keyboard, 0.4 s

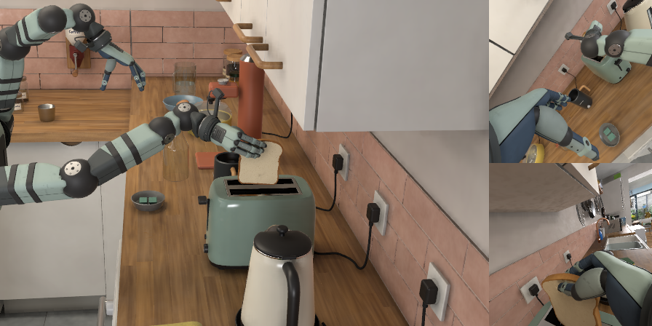R 59 559 1464, 92 38 13, 19 -13 -97, 3, tips 12 30 105, 17 45 106, 3 46 105, -11 40 102. L -301 486 1666, 0 100 0, -99 0 -14, 81, tips 13 10 103, 18 -89 104, 3 -89 105, -11 -90 102. Camera 869, 1 38 92, 100 -4 0

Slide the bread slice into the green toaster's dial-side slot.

R> d1 f3 s4 k1 q3 l1 x2
